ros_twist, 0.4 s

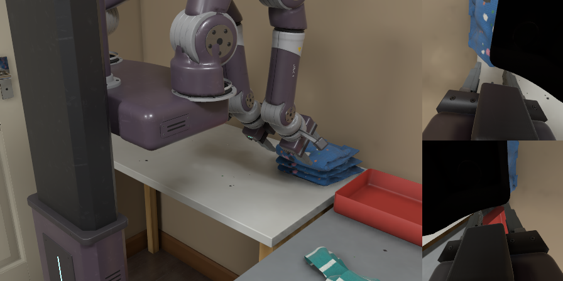R 416 -238 129, 73 0 -69, 69 0 73, 50. L 420 -117 130, 73 0 -68, -68 0 -73, 50. Base. Camera -576 -813 624, 67 63 -38, 69 -73 0

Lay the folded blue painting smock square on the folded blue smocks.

right_twist: {linear: {x: -0.016, y: 0.001, z: 0.086}, angular: {x: 0.01, y: 0.15, z: 0.00}}
right_gripper: {position: 0.050}
left_twist: {linear: {x: -0.015, y: -0.002, z: 0.087}, angular: {x: 0.00, y: 0.14, z: -0.01}}
left_gripper: {position: 0.050}
cmd_vel: {linear: {x: 0.000, y: 0.000}, angular: {z: 0.000}}
